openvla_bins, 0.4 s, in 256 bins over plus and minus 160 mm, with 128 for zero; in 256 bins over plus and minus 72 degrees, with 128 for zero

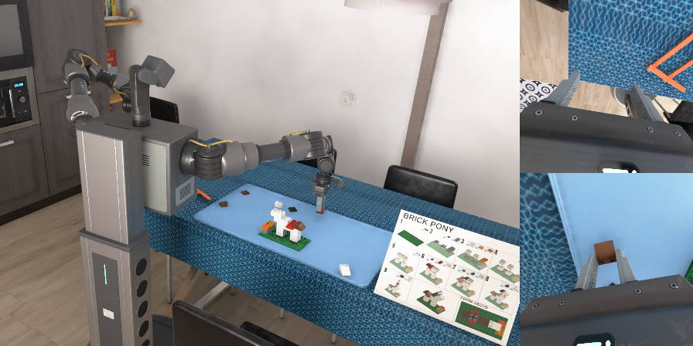R 261 146 2062, -6 91 41, -40 36 -84, 30. L -581 -116 2201, -7 91 41, 83 28 -48, 85. Base. Camera 1025, 7 -91 -41

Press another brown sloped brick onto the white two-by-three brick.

81 103 57 127 134 131 47 128 128 128 128 128 128 197 128 128 128
